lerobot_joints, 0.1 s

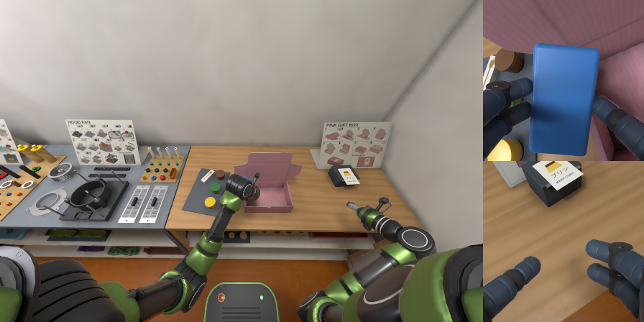R joints 60 -5 125 61 -98 63, 425 -508 192, 67 -32 -67, -47 -88 -5, 40, tips 0 -29 145, 12 28 147, -12 28 146. L joints -31 8 112 12 -91 85, 553 -18 152, 66 15 -74, -31 -84 -45, 50, tips 0 33 145, 12 -34 147, -12 -34 146. Torso joints 654. Base. Head 0 48. Camera 111 -1 838, 67 0 -74, 0 -100 0
{"right_j1.pos": 59.9, "right_j2.pos": -4.9, "right_j3.pos": 125.2, "right_j4.pos": 61.0, "right_j5.pos": -97.5, "right_j6.pos": 63.0, "right_grip.pos": 32, "right_thumb_x.pos": 0.0, "right_thumb_y.pos": -28.9, "right_thumb_z.pos": 145.3, "right_index_x.pos": 11.5, "right_index_y.pos": 27.8, "right_index_z.pos": 146.7, "right_middle_x.pos": -11.5, "right_middle_y.pos": 28.2, "right_middle_z.pos": 146.1, "left_j1.pos": -31.5, "left_j2.pos": 8.3, "left_j3.pos": 111.9, "left_j4.pos": 11.8, "left_j5.pos": -90.9, "left_j6.pos": 84.9, "left_grip.pos": 40, "left_thumb_x.pos": 0.0, "left_thumb_y.pos": 32.9, "left_thumb_z.pos": 145.0, "left_index_x.pos": 11.5, "left_index_y.pos": -34.3, "left_index_z.pos": 146.9, "left_middle_x.pos": -11.5, "left_middle_y.pos": -34.3, "left_middle_z.pos": 146.5, "t1.pos": 653.8, "forward.pos": 0.0, "left.pos": 0.0, "turn_left.pos": 0.0, "pan.pos": 0.0, "tilt.pos": 48.0}

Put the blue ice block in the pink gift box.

{"right_j1.pos": 60.0, "right_j2.pos": -4.9, "right_j3.pos": 125.2, "right_j4.pos": 61.0, "right_j5.pos": -97.5, "right_j6.pos": 63.0, "right_grip.pos": 32, "right_thumb_x.pos": 0.0, "right_thumb_y.pos": -29.0, "right_thumb_z.pos": 145.6, "right_index_x.pos": 11.5, "right_index_y.pos": 27.5, "right_index_z.pos": 146.6, "right_middle_x.pos": -11.5, "right_middle_y.pos": 28.3, "right_middle_z.pos": 146.0, "left_j1.pos": -31.9, "left_j2.pos": 11.4, "left_j3.pos": 108.2, "left_j4.pos": 15.0, "left_j5.pos": -88.5, "left_j6.pos": 96.8, "left_grip.pos": 28, "left_thumb_x.pos": 0.0, "left_thumb_y.pos": 22.7, "left_thumb_z.pos": 143.3, "left_index_x.pos": 11.5, "left_index_y.pos": -24.4, "left_index_z.pos": 145.5, "left_middle_x.pos": -11.5, "left_middle_y.pos": -25.6, "left_middle_z.pos": 145.3, "t1.pos": 653.8, "forward.pos": 0.0, "left.pos": -0.1, "turn_left.pos": 0.0, "pan.pos": 0.2, "tilt.pos": 48.0}
